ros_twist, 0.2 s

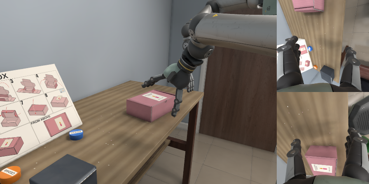R 455 -307 110, 16 -8 -98, -88 45 -18, 126, tips 0 -76 145, 23 74 147, 0 74 147, -23 74 147. L 503 170 182, 51 -23 -83, -73 40 -56, 126, tips 0 76 145, 23 -74 146, 0 -74 147, -23 -75 147. Base. Camera 420 866 423, 23 -93 -30, -97 -24 2

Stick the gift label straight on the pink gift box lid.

right_twist: {linear: {x: -0.003, y: 0.000, z: 0.001}, angular: {x: 0.00, y: 0.00, z: 0.00}}
right_gripper: {position: 0.126}
right_thumb: {thumb_x: 0.000, thumb_y: 0.001, thumb_z: -0.005}
right_index: {index_x: 0.000, index_y: 0.000, index_z: 0.000}
right_middle: {middle_x: 0.000, middle_y: 0.000, middle_z: 0.000}
right_ring: {ring_x: 0.000, ring_y: 0.000, ring_z: 0.000}
left_twist: {linear: {x: -0.010, y: 0.001, z: 0.002}, angular: {x: 0.00, y: 0.00, z: 0.00}}
left_gripper: {position: 0.126}
left_thumb: {thumb_x: 0.000, thumb_y: 0.000, thumb_z: 0.000}
left_index: {index_x: 0.000, index_y: 0.000, index_z: 0.000}
left_middle: {middle_x: 0.000, middle_y: 0.000, middle_z: 0.000}
left_ring: {ring_x: 0.000, ring_y: 0.000, ring_z: 0.000}
cmd_vel: {linear: {x: 0.000, y: 0.000}, angular: {z: 0.00}}
